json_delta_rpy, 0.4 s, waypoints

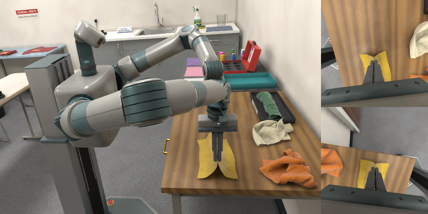R 565 -193 910, 0 0 -100, -100 -3 0, 3. L 560 32 911, 0 0 -100, 100 3 0, 3. Base. Camera 523 -1005 1497, -16 89 -42, 99 14 -9

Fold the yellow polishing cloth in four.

{"right": {"position": {"x": 35.4, "y": -0.1, "z": 35.0}, "rotation": {"roll": 0.1, "pitch": 0.1, "yaw": 0.8}, "grip": 0.04}, "left": {"position": {"x": 40.3, "y": 0.6, "z": 35.0}, "rotation": {"roll": -0.1, "pitch": -0.3, "yaw": 0.3}}, "base": {"forward": 0.1, "left": 0.4, "turn_left": 0.0}}
